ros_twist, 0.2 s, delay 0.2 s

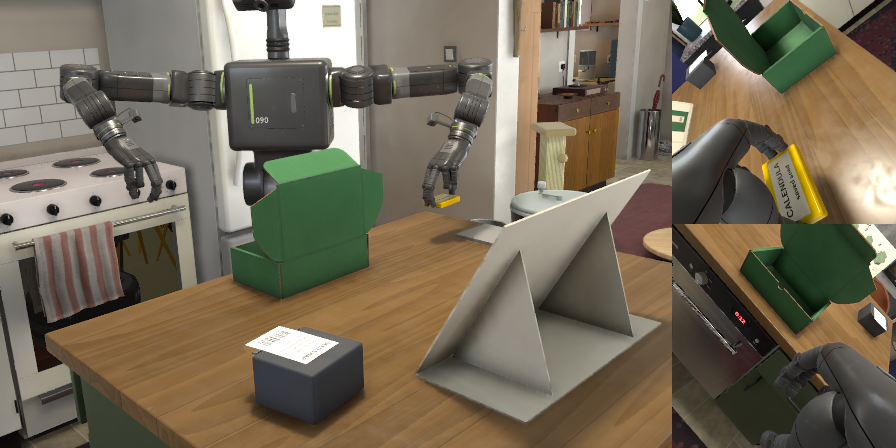R 442 -242 153, 0 0 -100, 42 91 0, 43, tips 15 18 124, 23 76 126, 6 76 125, -10 40 66, -22 39 59. L 328 449 106, 0 1 -100, -79 61 1, 74, tips 15 -4 125, 24 -93 126, 6 -93 125, -10 -42 56, -22 -41 51. Base. Camera 1963 363 521, -95 -10 -28, -9 99 -4

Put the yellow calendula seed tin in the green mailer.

right_twist: {linear: {x: 0.000, y: 0.000, z: 0.000}, angular: {x: 0.00, y: 0.00, z: 0.00}}
right_gripper: {position: 0.043}
right_thumb: {thumb_x: 0.000, thumb_y: 0.000, thumb_z: 0.000}
right_index: {index_x: 0.000, index_y: 0.000, index_z: 0.000}
right_middle: {middle_x: 0.000, middle_y: 0.000, middle_z: 0.000}
right_ring: {ring_x: 0.000, ring_y: 0.000, ring_z: 0.000}
right_little: {little_x: 0.000, little_y: 0.000, little_z: 0.000}
left_twist: {linear: {x: 0.036, y: -0.150, z: 0.014}, angular: {x: 0.00, y: 0.00, z: 0.69}}
left_gripper: {position: 0.059}
left_thumb: {thumb_x: 0.000, thumb_y: 0.000, thumb_z: 0.000}
left_index: {index_x: 0.000, index_y: 0.000, index_z: 0.000}
left_middle: {middle_x: 0.000, middle_y: 0.000, middle_z: 0.000}
left_ring: {ring_x: 0.000, ring_y: 0.000, ring_z: 0.000}
left_little: {little_x: 0.000, little_y: 0.000, little_z: 0.000}
cmd_vel: {linear: {x: 0.000, y: 0.000}, angular: {z: 0.00}}
